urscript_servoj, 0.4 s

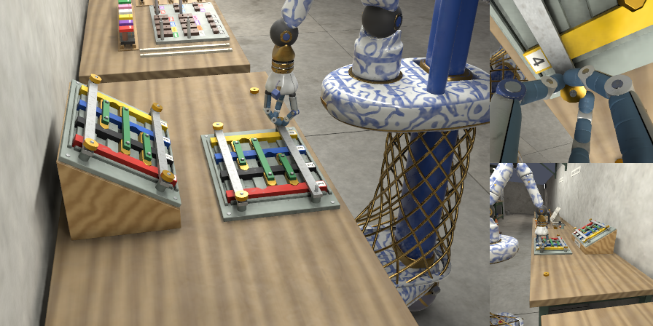R joints -39 26 -22 133 25 24 49, 377 112 52, 1 2 -100, 59 -80 0, 19, tips 0 -15 144, 13 -8 141, -2 23 143. Torso joints 584. Base. Camera 741 1559 784, -15 -85 -51, -98 18 0
servoj([-0.6790, 0.4471, -0.3877, 2.3209, 0.4432, 0.4193, 0.8558])
rq_move(221)
set_thumb([0.000, -0.015, 0.144])
set_index([0.013, -0.008, 0.141])
set_middle([-0.002, 0.023, 0.143])
set_torso([0.584])
set_base([0.000, 0.000, 0.0000])

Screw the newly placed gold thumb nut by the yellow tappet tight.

servoj([-0.7159, 0.4500, -0.4403, 2.3240, 0.5030, 0.4347, 1.0205])
rq_move(247)
set_thumb([0.000, -0.001, 0.136])
set_index([-0.006, -0.004, 0.132])
set_middle([0.008, -0.005, 0.130])
set_base([0.000, 0.000, 0.0003])
